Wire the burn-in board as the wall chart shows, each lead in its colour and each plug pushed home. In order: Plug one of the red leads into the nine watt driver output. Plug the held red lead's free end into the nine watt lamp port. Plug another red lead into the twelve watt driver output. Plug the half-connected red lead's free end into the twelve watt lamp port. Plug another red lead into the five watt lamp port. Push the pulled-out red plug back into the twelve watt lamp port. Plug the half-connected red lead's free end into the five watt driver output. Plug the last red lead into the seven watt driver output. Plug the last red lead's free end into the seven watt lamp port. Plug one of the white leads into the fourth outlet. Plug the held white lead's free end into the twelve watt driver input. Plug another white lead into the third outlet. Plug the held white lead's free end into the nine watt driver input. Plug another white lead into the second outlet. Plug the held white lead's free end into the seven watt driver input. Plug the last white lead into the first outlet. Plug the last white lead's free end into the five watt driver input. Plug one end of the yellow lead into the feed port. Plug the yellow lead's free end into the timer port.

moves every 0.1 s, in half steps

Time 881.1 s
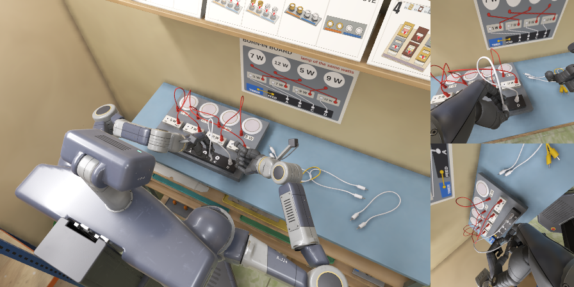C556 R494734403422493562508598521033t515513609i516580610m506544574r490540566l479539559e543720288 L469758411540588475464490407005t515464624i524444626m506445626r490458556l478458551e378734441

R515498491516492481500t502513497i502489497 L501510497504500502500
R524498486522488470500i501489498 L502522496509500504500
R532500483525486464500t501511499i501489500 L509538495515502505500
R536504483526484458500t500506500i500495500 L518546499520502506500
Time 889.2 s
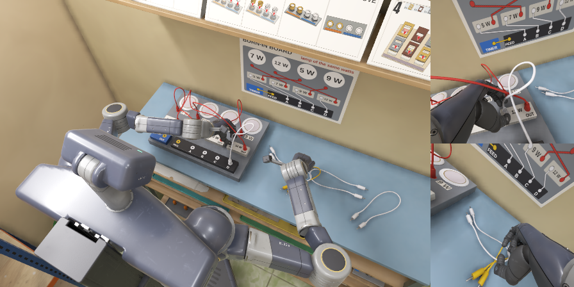C556 R549782401500600500549500587007t517530606i518563608m506543574r490540566l478539560e547719300 L490774438536592486464500407021t515471624i524435625m506435625r490460568l479461561e386734442

L497500499500500500500i500505500r500500498
Lt500496500i500505500m500506500r500500499
Lt500496500i500505500m500506500
Lt500496500i500505500m500506500
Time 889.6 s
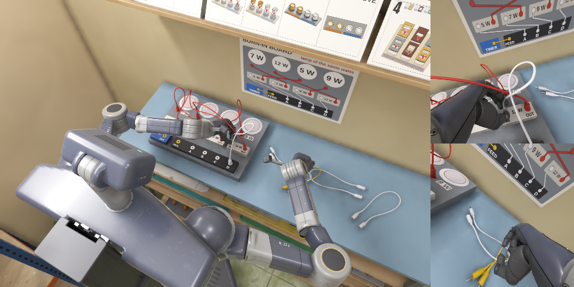C556 R549782401500600500549500587007t517530606i518563608m506543574r490540566l478539560e547719300 L490775438536592486464500407009t515466624i524442626m506442626r490460566l479461559e386734442

Lt500496500i500506500m500506500
Lt500501500i500506500m500501499
Lt500501500i500506500
Li499506499
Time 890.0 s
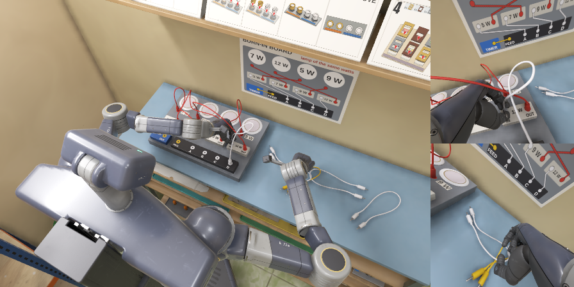C556 R549782401500600500549500587007t517530606i518563608m506543574r490540566l478539560e547719300 L490775438536592486464500407006t515466625i524448626m507443626r490460566l479461559e386734442

Lt500495499i499502499m500503499
Lt500490497i499503498m500505498r500500498l500500499
Lr500500497l501500497
Lm499505498r500500497
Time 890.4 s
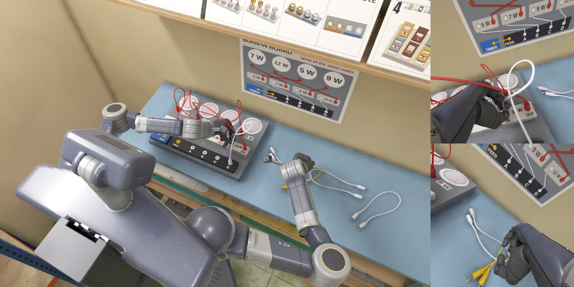C556 R549782401500600500549500587007t517530606i518563608m506543574r490540566l478539560e547719300 L490775438536592486464500407001t515464624i524451625m507444625r490460564l479461558e386734442

Lt501491497i499503499r500500497l501500497
Lt501490497m499506498r500500497
L497504499t501489497i498504499r500500497l500500498
L497508499t501488496m500507497l500499498
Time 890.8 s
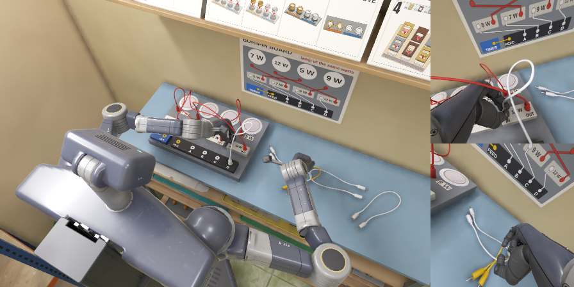C556 R549782401500600500549500587007t517530606i518563608m506543574r490540566l478539560e547719300 L490775438536592486464500407000t516463624i523451625m506445625r490460561l479461555e386734442

L497512499t501487496i499504498r500499498e500500500
L499516498t501486495i499505497m500508496l500499498
L499518498t501485494i499506497
L499518498t500484494i498506498m499509496r500499499
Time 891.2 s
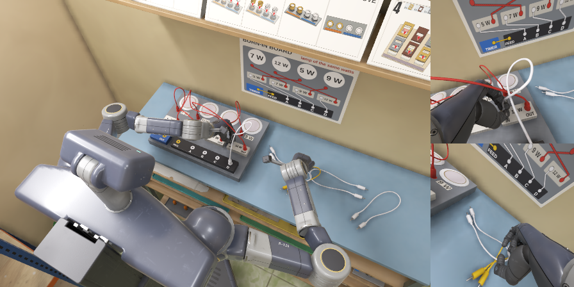C556 R549782400500600500549500587007t517530606i518563608m506543574r490540566l478539560e547719300 L490775438537592487464501407000t517463624i524452624m507445625r490459559l479459553e386734442

L497520499t500483494r500499499
L497522499t500482493i498506497m499510495r499499498l500499499
Lt501481493i498507497m499511495
Lt501480492r500499498
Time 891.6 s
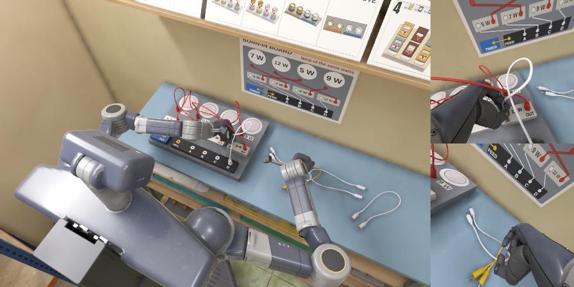C556 R549782400500600500549500587007t517530606i518563608m506543574r490540566l478539560e547720300 L490776438537592487463501407000t517463624i523452624m506445625r490458557l478458552e386734442

hold
hold
L497514499
L497508499
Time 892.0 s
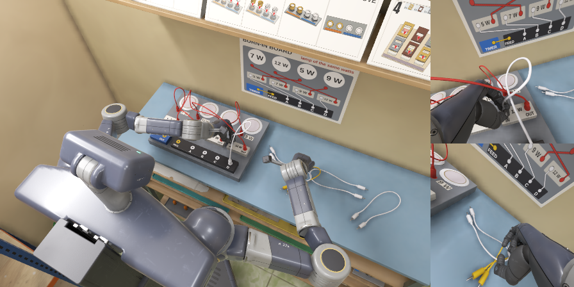C556 R549782400500600500549500587007t517530606i518563608m506543574r490540566l478539560e547720300 L490776438536592486463501407000t517462623i523452624m506444625r490458556l478458552e386734442

L497500499
L497496499
L497494499
hold
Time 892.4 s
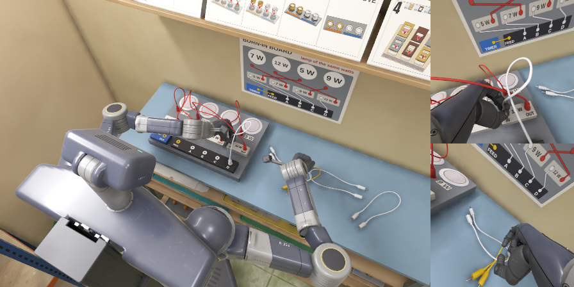C556 R549782401500600500549500587007t517530606i518563608m506543574r490540566l478539560e547720300 L490775438536592486464500407000t517462623i523452624m506444626r490458556l478458552e386734442

hold
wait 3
L498494501
hold
hold
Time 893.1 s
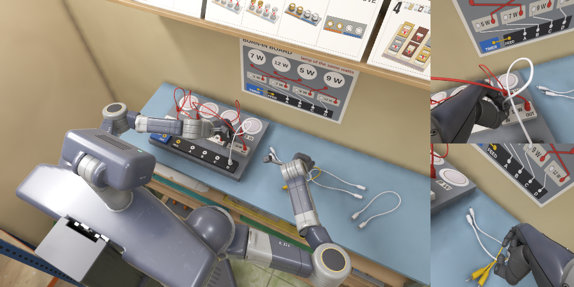C556 R549782401500600500549500587007t517530606i518563608m506543574r490540566l478539560e547719300 L490775438536592486464500407000t517462623i523452624m506445626r490458556l478458552e386734442

L497494499
hold
R497506499 Lt501483494i498505498m500509495
R497520499 L499494498t500495498i501495501m500501498r500501504l500500501
R496540500e499522505 L497494499t499507500i502486501m501492499r500502508l500501504
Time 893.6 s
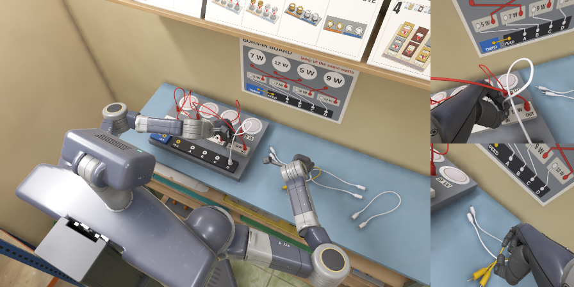C556 R549786401500600500549500587007t517530606i518563608m506543574r490540566l478539560e547721300 L490775438536592486464500407001t517462623i524449625m506443625r490458558l478458552e386734442

R496558500e496534509 L494494501t498512501i501485501m500489500l501502507
R497558499e495538508 L481494504t498513501i500485500m500489500
R498542501e496528505 L466488509t499507501i499492500r500500502l501501503
R498524501t500505500i500495500e498516504 L459482501m500498500r500500502l500500501
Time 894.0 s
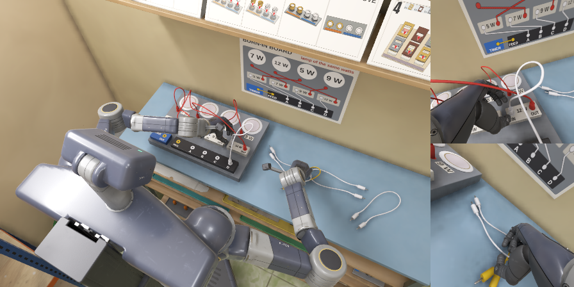C556 R549797401500600500549500587007t517531606i518563608m506543574r490540566l478539560e546728301 L486772440536592486464500407026t515474624i524433625m506432625r490460565l479461559e382733442

R496510498 L463486481
R498504497i500495500 L465490453l500500501e484498500
Ri500495500 L460488430m500501500e488498500
Rt501501500i501495500 L459474429e498492501
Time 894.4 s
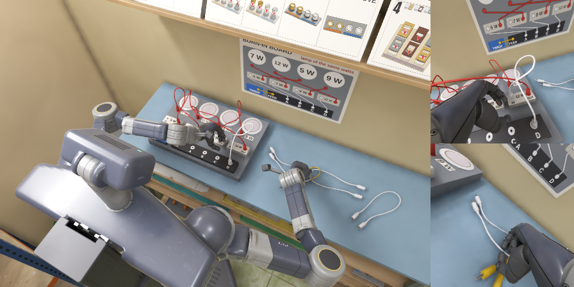C556 R549798401500600500549500587000t517535606i518556608m506543574r490540566l478539560e546729301 L477769428536592486464501407026t515474625i524433625m506432625r490460566l479461560e377732442

Rt501502500i501495500 L466454439e506484506
Rt500503500i501495499 L475448459e511478507
Rt500503500i500495499 L488456479e509480507
Rt500503500i500495499 L496472493e507486503
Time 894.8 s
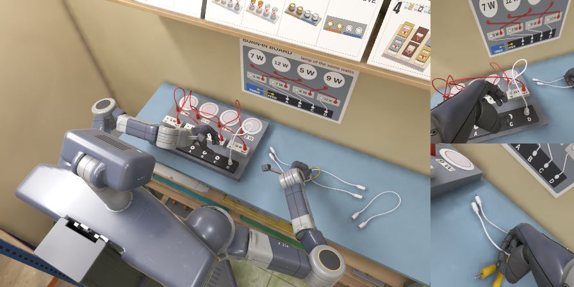C556 R549798401500600500549500587000t517537607i519553609m506543574r490540566l478539560e546729301 L473759421536592486464501407026t515474625i524433625m506433625r490460566l479461560e379728443

Rt500504500 L499488498
Rt500505500i501495498
Rt501503498i501496497m500500499l501500499
Rt501505497i502494496m500500497r500500497l501500497 L497498499
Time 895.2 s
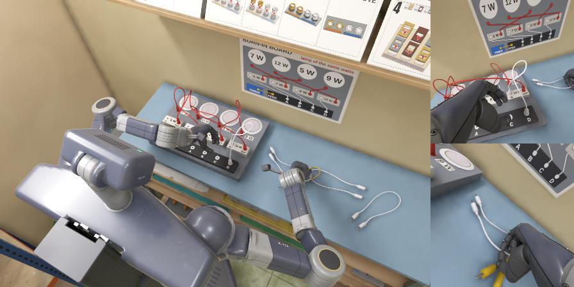C556 R549798401500600500549500587000t517538607i519552609m506543574r490540566l479539559e546729301 L473759421536592486464500407026t515474625i524433625m506433625r490460566l479461560e379727443

Rt501504497i501494496
Rm500500497r500500497l500500497
Ri500495497m500500497r500500497l500500498
Rm500500497l500500498
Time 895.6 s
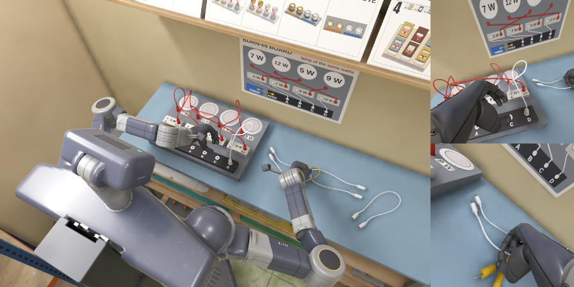C556 R549798401500600500549500587000t518538607i519552609m506543570r490540562l479540556e546729301 L473758421536592486464500407026t515474625i524433625m506433625r490460566l479461560e379727443

Rm500500497r500501497l500501498 L499502498
Rm500500497
Rm500501498l500501499
Rr500501499
hold
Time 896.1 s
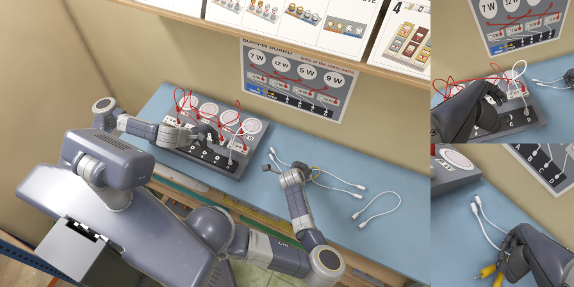C556 R549798401500600500549500587000t518538607i519552609m506544566r490541559l478541554e546729301 L473759421536592486464500407026t515474625i524433625m506433625r490460566l479461560e379728443

R497496499 Lt500498500i500501500
R497484499 Lt500499500m500501500
R497466499 L496498498
R497438499502498499500 L489496486
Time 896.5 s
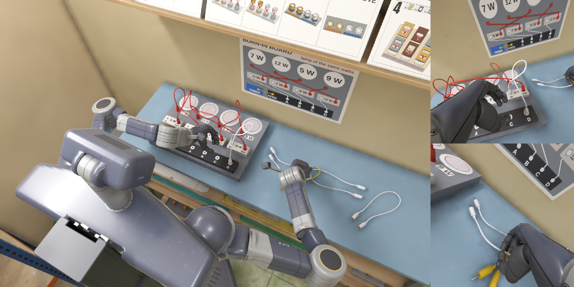C556 R549794401500600500549500587000t518538607i519552609m506544566r490542559l478541554e546727301 L473759421536592486464500407024t515473624i524434625m506434625r490460566l479461560e379728443

R497408499503496498500l500500499e508444493 L481492469
R496386500505488497500i501495497m500500499r500501499e506426487 L469484444
R492376502511478496500t500505498e497430476 L461478420500504500500e533488504
R490372503517466494500t500505497i501494496 L472478407499512498500e546488503
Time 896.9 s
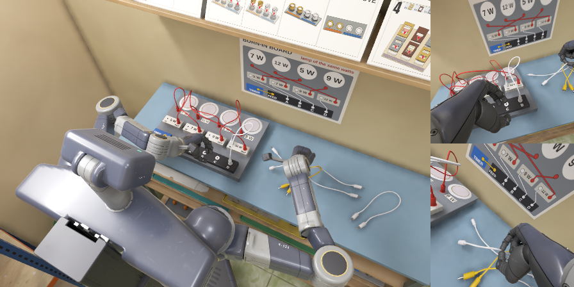C556 R548767402503600507537492593000t518538607i519552609m506544565r490542558l478541553e547713297 L467755407536592485462500408024t515473624i524434625m506434625r490460566l479461560e384727444

R489372504522456494500t500506497m500500498r500500499l501501499 L492480405496524498500e553494499
R488380507527448495500t501507497i502493496r500500498 L525486417496538498500e545500496
R489386509531442498500t501507496i502492495l500501498e492554479 L555494432495548496500e530504496
R493386511536434502500t501508496m500501499r499501498e501586509 L575498443492554495500
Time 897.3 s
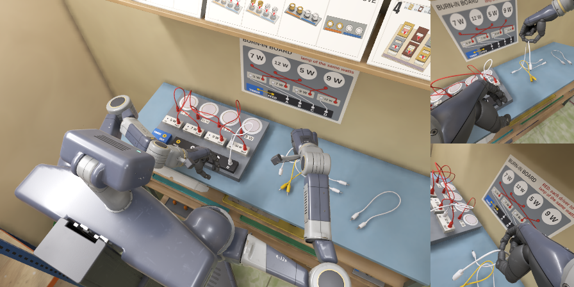C556 R546740404499596529497471596000t518539606i520551608m506544564r490542557l478542551e544712289 L474753389532591472435499424024t515473624i524434625m506434625r490460566l479461560e394726443

R493384511539428507500e511578545 L587500447491560493500
R493380511537426511500e520550576 L590498453493560492500
R493380511533424515500e528512609 L585498458493556492500
R491394512526426517500e526484620 L566498467493544492500
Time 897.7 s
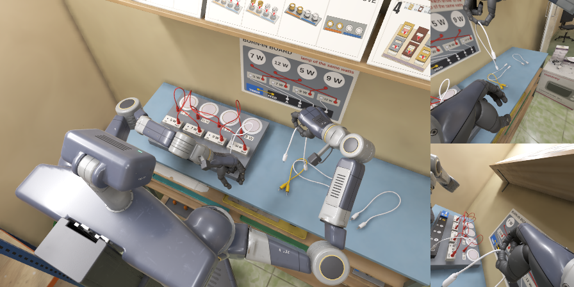C556 R544713407469584545452446569000t518539606i519551608m506545563r489543556l478542551e548722304 L493753378519588456409498458024t515473624i524434625m506434625r490460566l479461560e401728441

R491414512519434516500e516468619 L543498479496530493500
R492444510511446514500e507466608 L522498489499516494500
R494472506506456510500e498472590 L507498496
R496492505503468505500e496478570 L499498498500500500500
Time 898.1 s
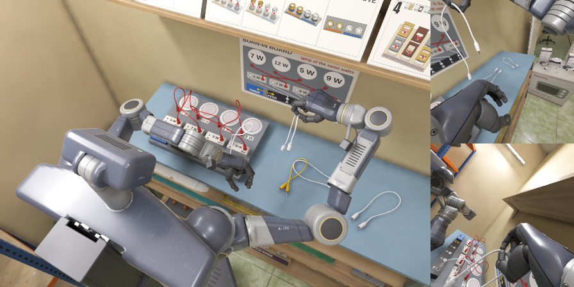C556 R542702409448577537437436543000t518539606i519551608m506545563r489543556l478542551e550715326 L498753375516587453405500468024t515473624i524434625m506434625r490460566l479461560e405729440

R497498502499480503500
R497500499498490501500
hold
hold
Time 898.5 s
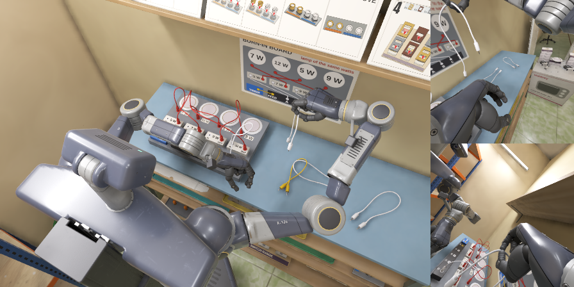C556 R542702409443576532433435537000t518539606i519551608m506545563r489543556l478542551e549713332 L498752376516587453405500468024t515473624i524434625m506434625r490460566l479461560e405728440

L497500499
hold
hold
R496500500
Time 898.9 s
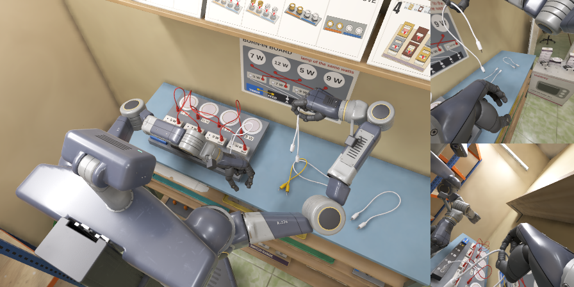C556 R542702409443576532433435537000t518539606i519551608m506545563r489543556l478542551e549713332 L498753376516587453405500468024t515473624i524434625m506434625r490460566l479461560e405728440

hold
hold
hold
hold
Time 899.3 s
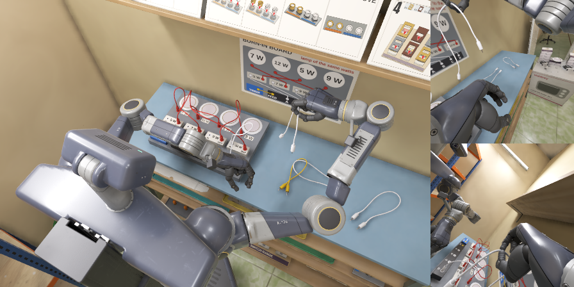C556 R542702409443576532433435537000t518539606i519551608m506545563r489543556l478542551e549713332 L498753376516587453405500468024t515473624i524434625m506434625r490460566l479461560e405728440

hold
hold
hold
hold
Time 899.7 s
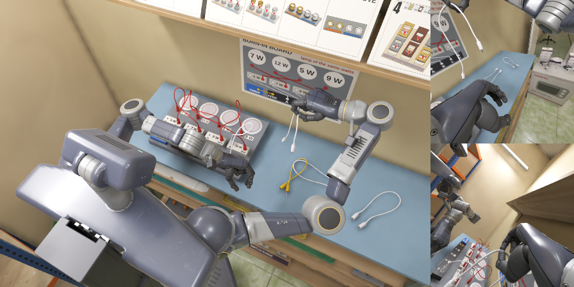C556 R542702409443576532434435537000t518539606i519551608m506545563r489543556l478542551e549713332 L498753376516587453405500468024t515473624i524434625m506434625r490460566l479461560e405728440

hold
hold
hold
hold
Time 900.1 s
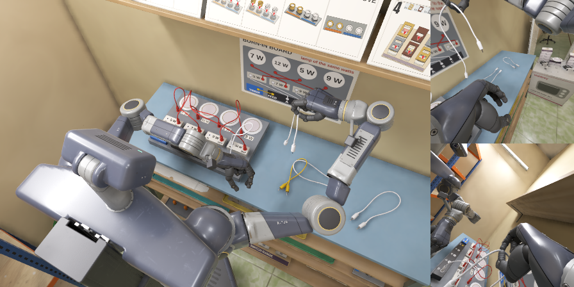C556 R542702409443576532434435537000t518539606i519551608m506545563r489543556l478542551e549713332 L498753376516587453405500468024t515473624i524434625m506434625r490460566l479461560e405728440

hold
hold
hold
hold
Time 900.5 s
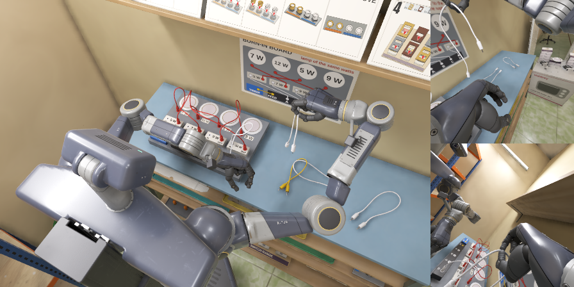C556 R542702409443576532434435537000t518539606i519551608m506545563r489543556l478542551e549713332 L498753376516587453405500468024t515473624i524434625m506434625r490460566l479461560e405728440

hold
hold
hold
hold
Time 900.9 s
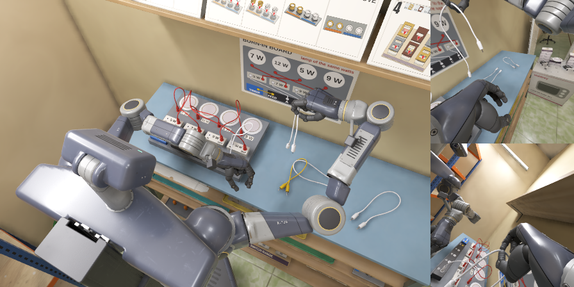C556 R542702409443576532434435537000t518539606i519551608m506545563r489543556l478542551e549713332 L498753376516587453405500468024t515473624i524434625m506434625r490460566l479461560e405728440

hold
hold
hold
hold
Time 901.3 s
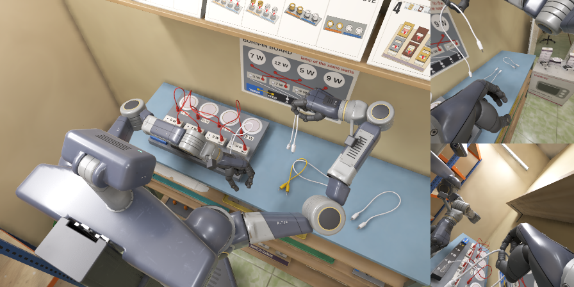C556 R542702409443576532434435537000t518539606i519551608m506545563r489543556l478542551e549713332 L498753376516587453405500468024t515473624i524434625m506434625r490460566l479461560e405728440

hold
hold
hold
hold
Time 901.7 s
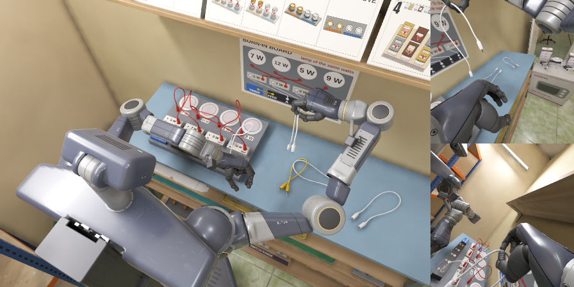C556 R542702409443576532434435537000t518539606i519551608m506545563r489543556l478542551e549713332 L498753376516587453405500468024t515473624i524434625m506434625r490460566l479461560e405728440

hold
hold
hold
R493500492 L503502505
R491500485 L514508515
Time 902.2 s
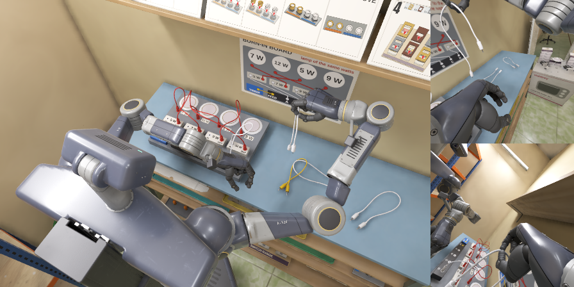C556 R542703409443576532433435537000t518539606i519551608m506545563r489543556l478542551e549714331 L498753376516587453405500468024t515473624i524434625m506434625r490460566l479461560e405729440

R486502473 L528514527
R481506465 L541520541
R475508454 L552526551
R471510448e500526446 L557530559
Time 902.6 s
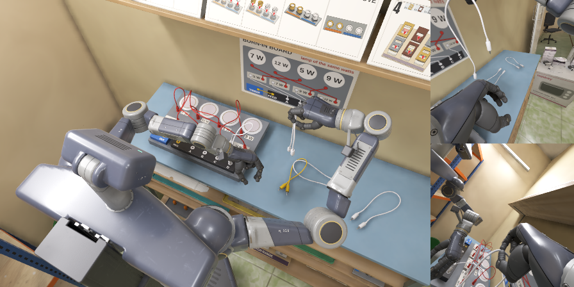C556 R538704401444576532433435537000t518539606i519551608m506545563r489543556l478542551e550719323 L508758385516587453405500468024t515473624i524434625m506434625r490460566l479461560e407731439

R470510443 L557530559
R470508443 L556528558e525506487
R470508443 L549524550e526500489
R471510445 L538520540
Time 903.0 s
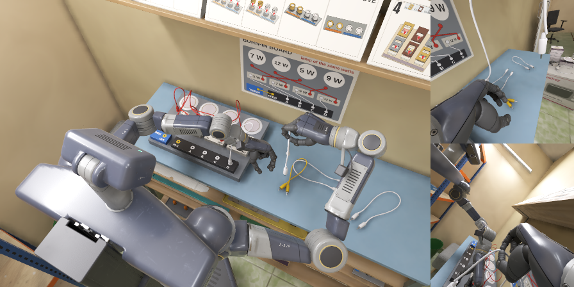C556 R533706390444576532433435537000t518539606i519551608m506545563r489543556l478542551e548725310 L519764396515587453405499468024t515473624i524434625m506434625r490460566l479461560e412732436

R473508451 L524512525
R478506460e490516468 L510504513
R483504473e493508476 L500500504
R488502484
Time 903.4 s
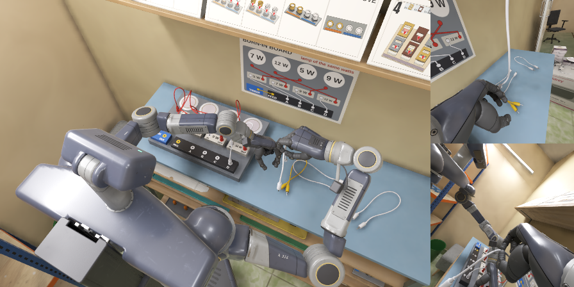C556 R528708380444576532433435537000t518539606i519551608m506545563r489543556l478542551e546730302 L524766401516587453405500468024t515473624i524434625m506434625r490460566l479461560e415733435

R493500492
hold
hold
hold
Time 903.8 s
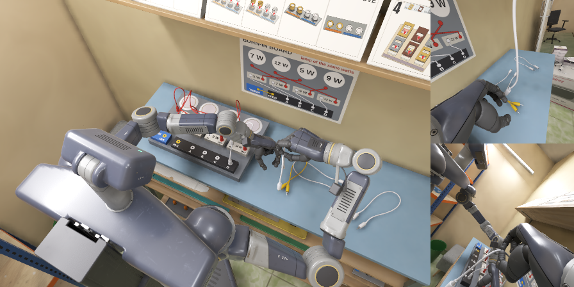C556 R528709379443576532434435537000t518539606i519551608m506545563r489543556l478542551e546730302 L524766401516587453405500468024t515473624i524434625m506434625r490460566l479461560e415733435

hold
hold
hold
hold
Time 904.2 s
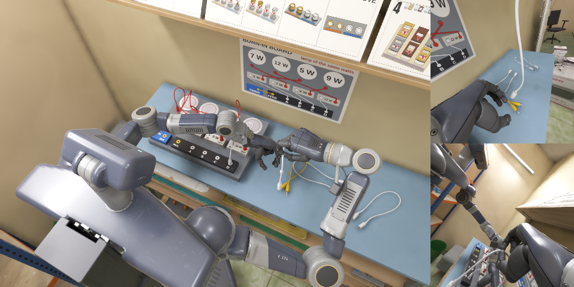C556 R528709379443576532434435537000t518539606i519551608m506545563r489543556l478542551e546730302 L524766401516587453405500468024t515473624i524434625m506434625r490460566l479461560e415733435

hold
hold
hold
hold
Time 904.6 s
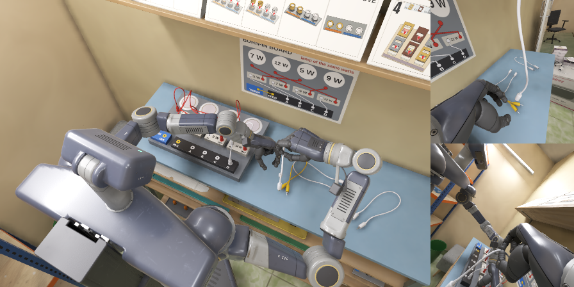C556 R528709379443576532434435537000t518539606i519551608m506545563r489543556l478542551e546730302 L524766401516587453405500468024t515473624i524434625m506434625r490460566l479461560e415733435

hold
hold
hold
hold
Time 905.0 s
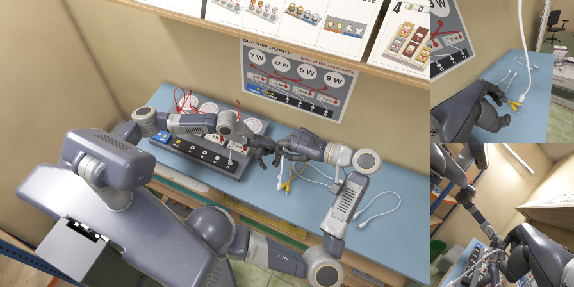C556 R528709379443576532434435537000t518539606i519551608m506545563r489543556l478542551e546730302 L524766401516587453405500468024t515473624i524434625m506434625r490460566l479461560e415733435

hold
hold
hold
hold
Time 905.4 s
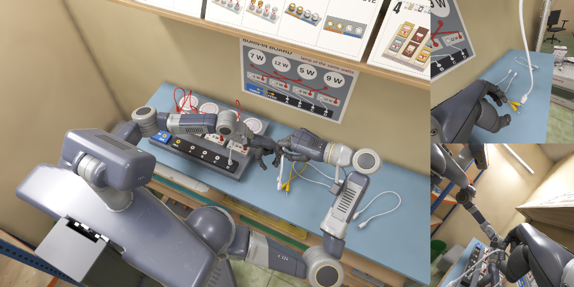C556 R528709379443576532434435537000t518539606i519551608m506545563r489543556l478542551e546730302 L524766401516587453405500468024t515473624i524434625m506434625r490460566l479461560e415733435

hold
hold
hold
hold
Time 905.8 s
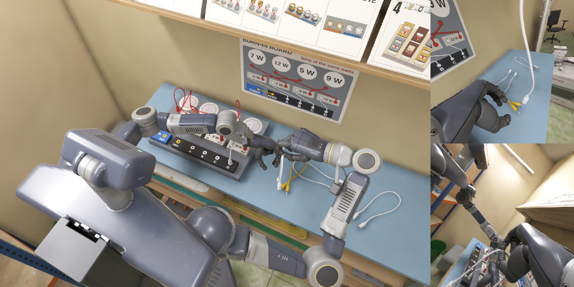C556 R528709379443576532434435537000t518539606i519551608m506545563r489543556l478542551e546730302 L524766401516587453405500468024t515473624i524434625m506434625r490460566l479461560e415733435

hold
hold
hold
hold
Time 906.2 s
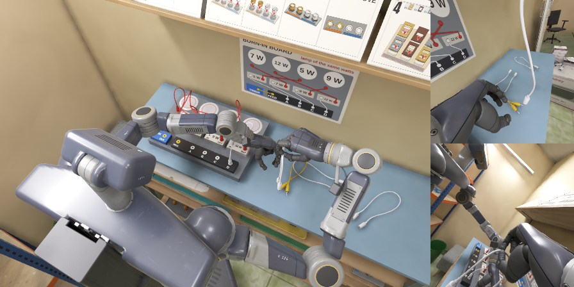C556 R528709379443576532434435537000t518539606i519551608m506545563r489543556l478542551e546730302 L524766401516587453405500468024t515473624i524434625m506434625r490460566l479461560e415733435

hold
hold
L499498498
L503496489506500499500
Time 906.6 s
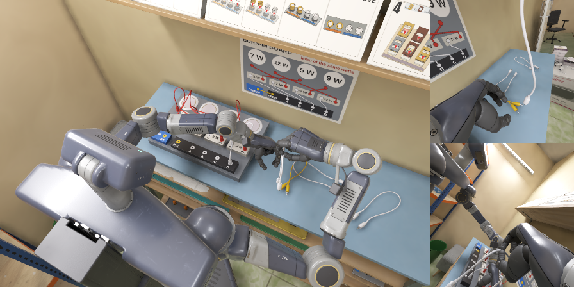C556 R528709379443576532434435537000t518539606i519551608m506545563r489543556l478542551e546730302 L524766401516587453405500468024t515473624i524434625m506434625r490460566l479461560e415733435

L506494480515500498500
L512492465520502498500
L516490457520502498500
L512496465513500499500
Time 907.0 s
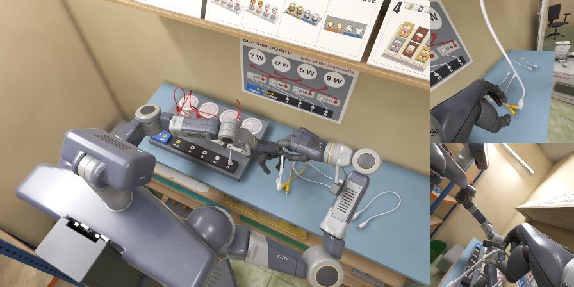C556 R528709379443576532434435537000t518539606i519551608m506545563r489543556l478542551e546730302 L528765395517592464405505469024t515473624i524434625m506434625r490460566l479461560e420729433

L504500476
L500500488
hold
hold
